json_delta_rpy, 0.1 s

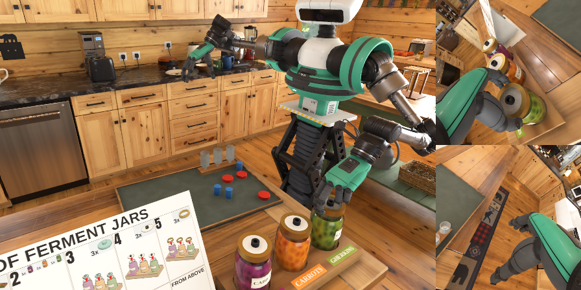R 431 -214 1272, 0 0 -100, 100 -7 0, 96, tips 15 -12 123, 21 106 124, 4 106 125, -13 107 122, -28 104 102. L 409 446 1084, 0 0 -100, -100 4 0, 66, tips 15 -6 124, 23 -88 125, 5 -87 125, -10 -42 56, -22 -42 50. Base. Camera 966 781 1547, -47 -75 -46, -85 53 1

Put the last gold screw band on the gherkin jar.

{"left": {"position": {"x": 0.0, "y": -0.6, "z": -0.1}, "rotation": {"roll": 0.0, "pitch": 0.2, "yaw": -10.4}, "grip": 0.54}}
